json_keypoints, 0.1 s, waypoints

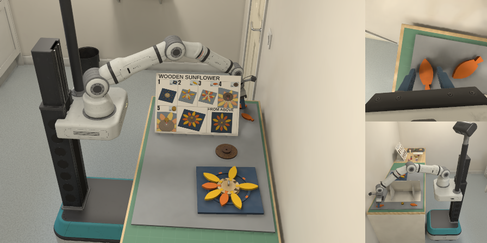R 783 248 32, 25 7 -97, 26 -97 0, 50. Base. Camera 550 -1638 1339, -4 79 -61, 100 6 1
{"arm": {"points": [753.4, 240.5, 147.7, 774.1, 282.1, 31.7, 792.0, 214.8, 31.6]}, "base": [0.0, 0.0, 0.000]}

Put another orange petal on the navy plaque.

{"arm": {"points": [753.0, 240.7, 138.4, 774.7, 282.3, 22.6, 792.1, 214.9, 22.6]}, "base": [-0.2, 0.1, -0.001]}
